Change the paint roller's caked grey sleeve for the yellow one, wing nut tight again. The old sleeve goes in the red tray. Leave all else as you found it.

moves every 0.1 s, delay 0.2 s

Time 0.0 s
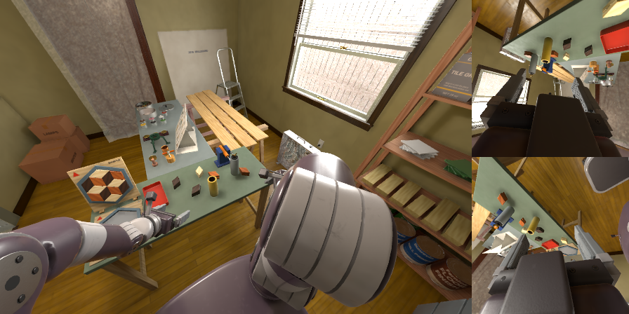C543 R529627332471591528495528404094e517537265 L440644328519568571403499526094e437546253

hold
R500497499 L500497500
R500491499e500492500 L500491500e500492500
R500484500e501483501 L500484499e500484501
R500478500e500478500 L499477499e500478500
R500473499e498479497 L499473499e501476496
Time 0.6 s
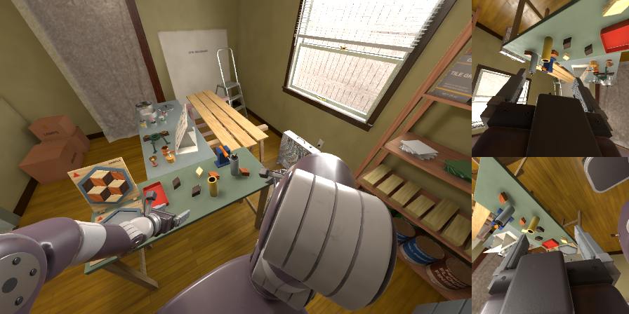C543 R529627332471591528495528404094e517537265 L440644328518568571403499526094e437546253

R500473499e498479497 L500473500e501476496
R499477500e500479500 L500478499e500479500
R499479500e501479500 L500480499e500479501
R500479500e500479500 L500479500e500479500
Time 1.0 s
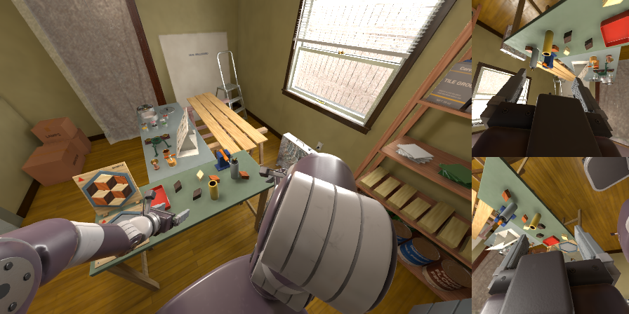C543 R529625332471591528495528404094e516538264 L440643328518568571403499526094e437546252

R500480500e500479501 L500480500e500480501
R500480500e501479501 L499480500e500480501
R499482499e501479502 L499482500e499481502
R499487499e502480503 L500487499e499484505
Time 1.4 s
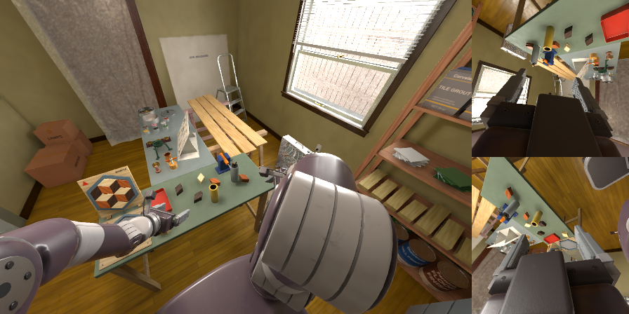C543 R529626332471591528495528404094e517537264 L440643328518568571403499526094e437545252

hold
hold
hold
hold
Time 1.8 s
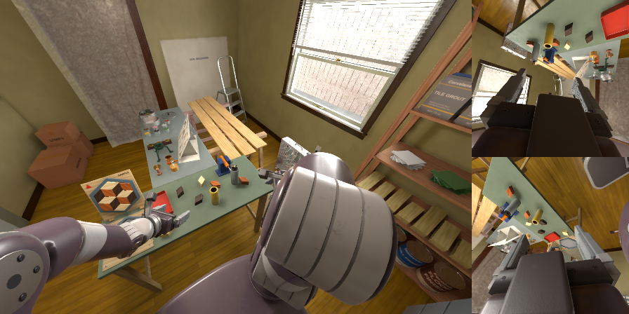C543 R528628332471591528495528404094e517537265 L440645328519568571403499526094e437546254

hold
B501499500
L500499500 B505493499
B512484497
B520473495
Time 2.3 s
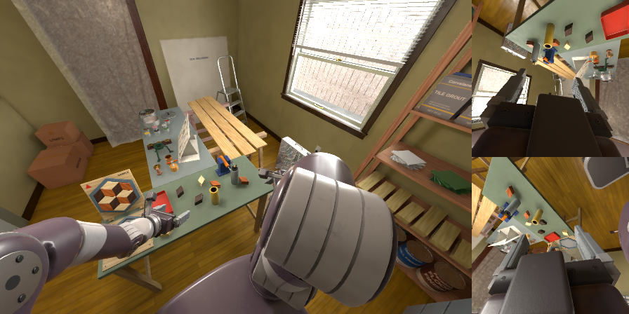C543 R529627332471591528495528404094e518537267 L440644328519568571403499526094e438546255

B527463494
B532455493
B536451492
B537450491
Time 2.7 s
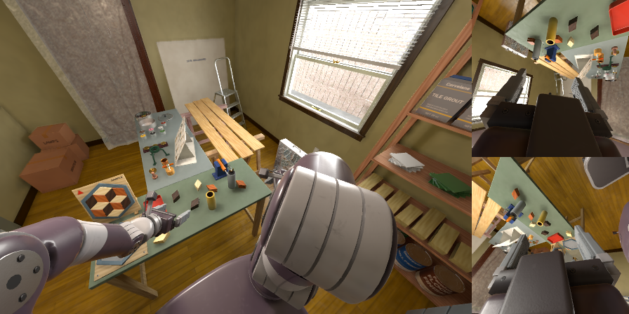C543 R529627333471591529495528404094e520537271 L440644329519568571403499526094e440546259

B536451491
B532455492
B527462494
B521471495
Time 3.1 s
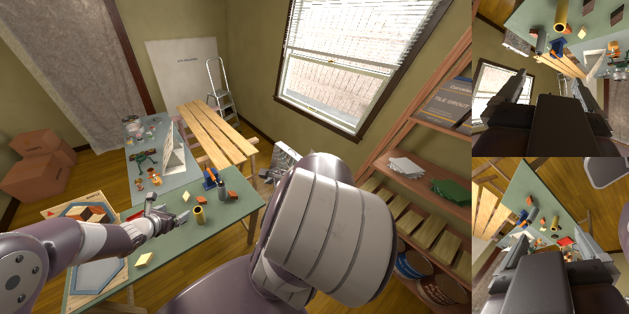C543 R528628332471591528495528404094e518537266 L440645328518568571403499526094e438546255

B514482497
B506492499
hold
hold
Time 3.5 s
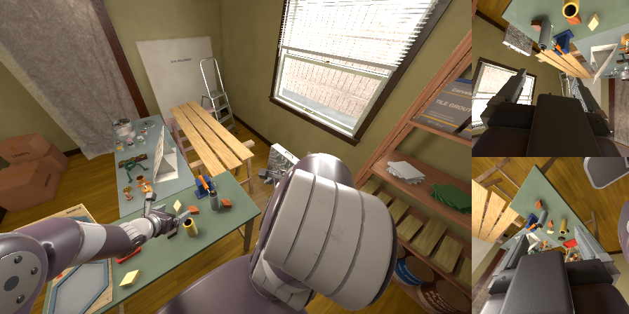C543 R528628331471591528495528404094e515537262 L439645327518568571403499526094e436546251

hold
hold
hold
R501500502
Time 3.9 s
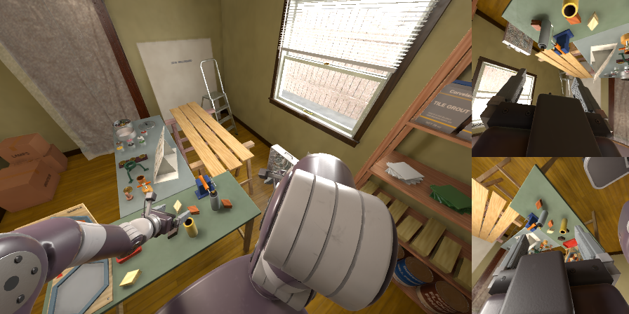C543 R529627333471591528495528404094e518537267 L440644328519568571403499526094e438546255

hold
hold
hold
R491506505499496498500
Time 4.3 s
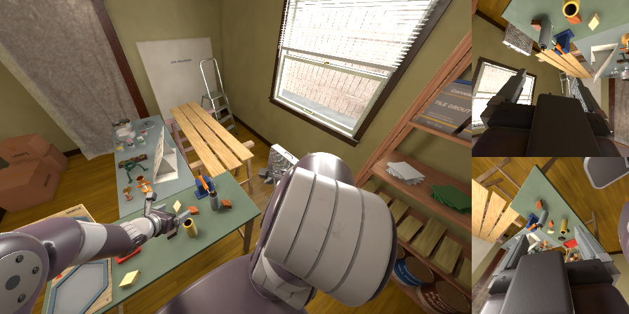C543 R529627332471591528495528404094e517537265 L440644328518568571403499526094e437546253

R482514513498491497500
R474521520497488495500
R469525525496487494500
R466527526497488494500
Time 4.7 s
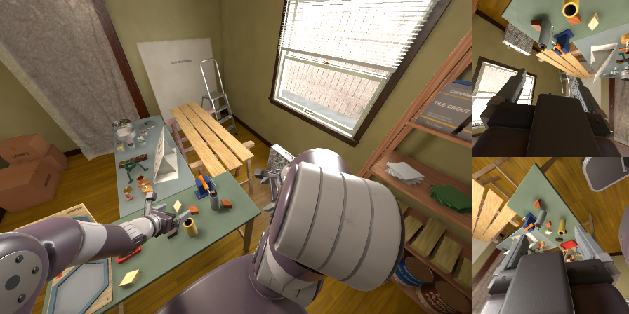C543 R524631336472593524504526403094e523536272 L440644328518568571403499526094e437546254

R465526525498489494500
R465526525498490493500
R466526525498490493500
R466527525499491494500
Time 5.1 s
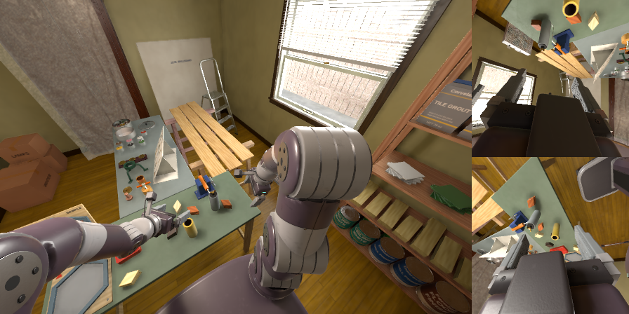C543 R508644348480597513526518405094e523538293 L440644328518568571403499526094e437546253

R466527525499493494495
R466527526499494494500
R467527526499494494492
R467527525499495495500
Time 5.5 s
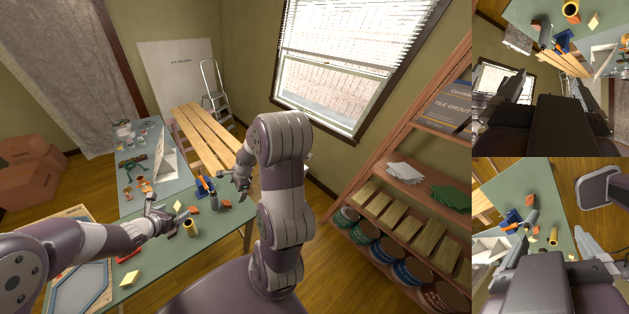C543 R496655357488599508537512408089e513545313 L440644328518568571403499526094e437546253

R467528525499495495489
R467529525499495496500
R468529524499496497484
R468529524499496498500
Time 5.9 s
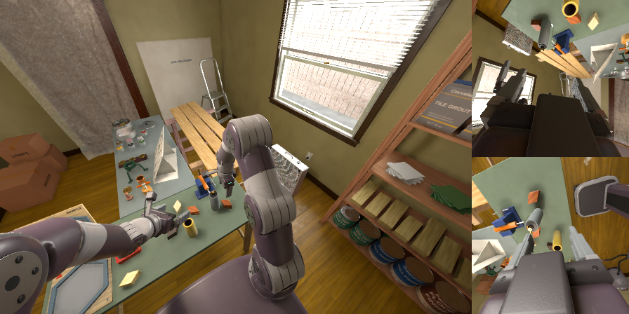C543 R482667369496600504545506411073e501558327 L440644328518568571403499526094e437546253

R469530523498496499491
R474526519498497499500
R480520515
R489510508500499500500
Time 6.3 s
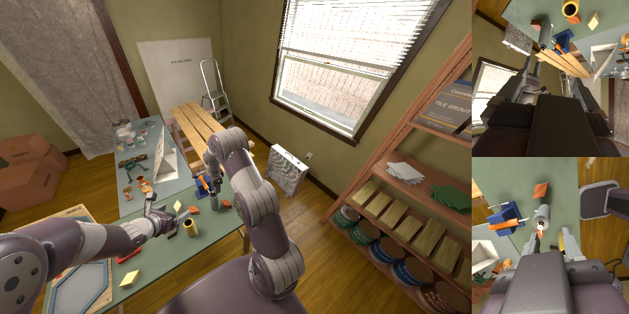C543 R469680379500600500550500414048e492574337 L440644328518568571403499526094e438546253

hold
R500499499
hold
hold
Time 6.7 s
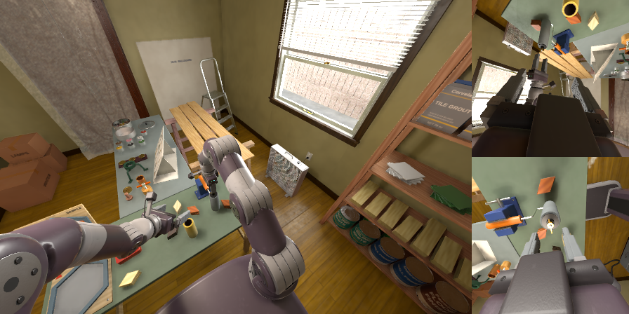C543 R465684382501600500551499414048e490578338 L440644327519568571403499526094e438546252

hold
R501506500
R503513500500498501493
R503518500
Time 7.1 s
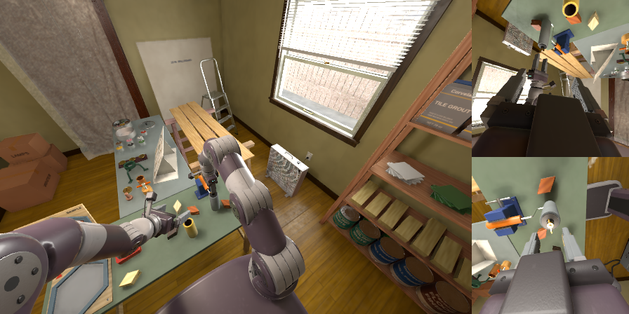C543 R465685382500600500551500414048e490579339 L440644328519568571403499526094e438546253

R503519500501498500486
R502516499
R500510499
R500505499
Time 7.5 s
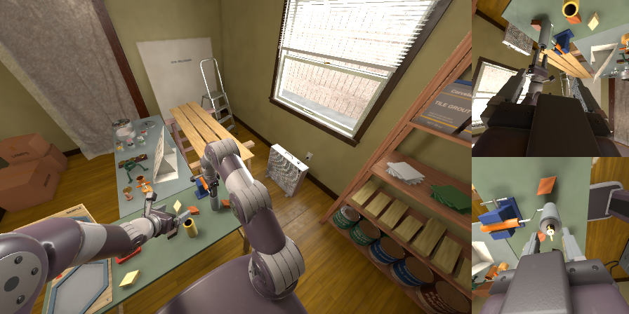C543 R466692382500600500554500416048e489584341 L440644328519568571403499526094e437546253

hold
hold
R500499499500500500467
hold
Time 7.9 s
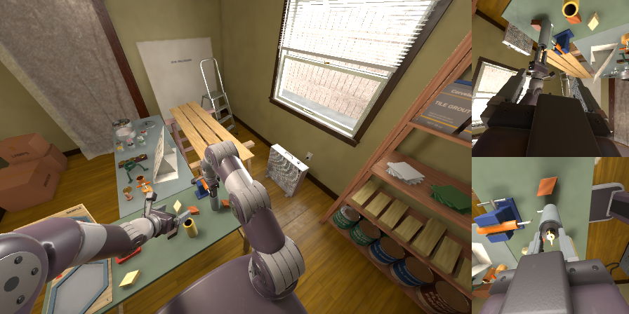C543 R466695383500600500554500416034e489585342 L440644328519568571403499526094e438546253

R500499499
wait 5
R500498498
hold
hold
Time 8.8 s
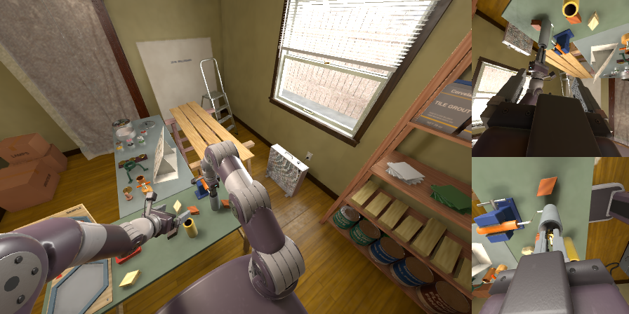C543 R466695382500600500554500416014e489585341 L440644328519568571403499526094e438546253

hold
R500498498500477500500
R500498498500454500500
R500498498500444500500
